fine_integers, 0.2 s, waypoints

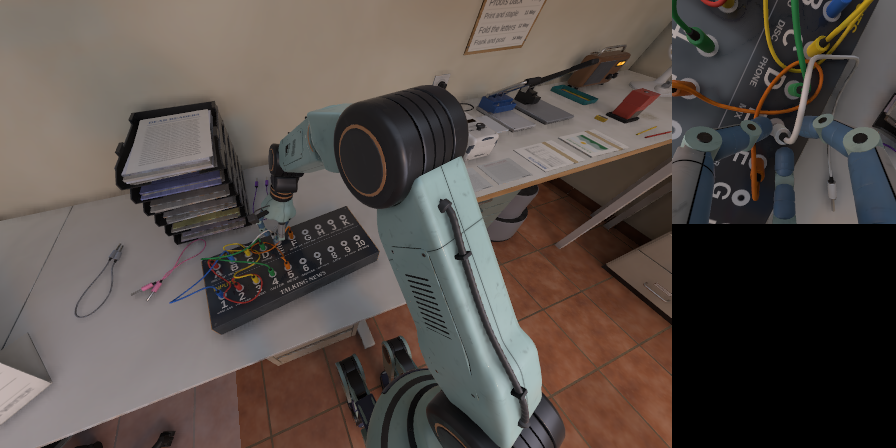R 493 225 837, -5 33 -94, 100 9 -2, 25, tips 0 -20 147, 18 10 147, -18 11 147. Base. Camera 53 184 1394, 58 -21 -79, -34 -94 0
49318,22509,83677,-19385,-21038,-3108,2501,0,-2029,14655,1788,1026,14670,-1755,1080,14651,0,0,0

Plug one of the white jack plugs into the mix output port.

49130,22577,84277,-20672,-22419,-1051,2513,0,-2054,14670,1793,1014,14625,-1880,1105,14670,0,42,-1
